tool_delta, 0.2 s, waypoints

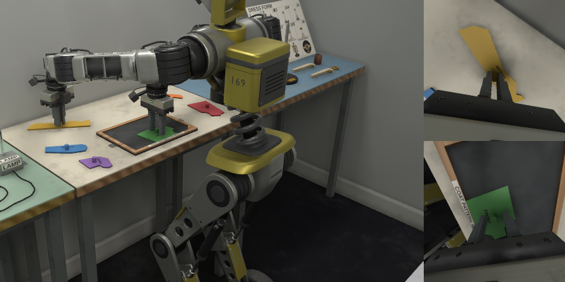R -151 741 1559, 0 100 0, -75 0 67, 37. L -486 746 1600, -1 100 -1, 47 1 88, 11. Base. Camera 767, 2 45 89, 100 -4 0

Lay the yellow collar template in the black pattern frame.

R493500475500499500500 L496502470499500500489 B499500500
